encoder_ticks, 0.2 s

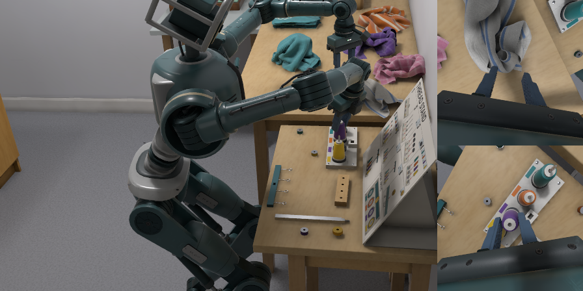R joints 109 5 -112 78 -50 69 107, 440 66 104, -19 22 -96, 73 69 1, 30. L joints 111 61 -102 91 100 -96 -27, 479 360 159, 1 1 -100, -84 -54 -1, 46. Torso joints 243. Base. Camera 290 -1539 1021, -12 85 -52, 99 8 -9
3288,2109,771,2941,1480,2828,3271,30,3308,2739,883,3086,3182,961,1739,46,243,0,0,2048

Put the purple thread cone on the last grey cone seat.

3265,2105,755,2944,1463,2800,3270,22,3308,2739,883,3086,3182,961,1739,46,243,0,0,2048
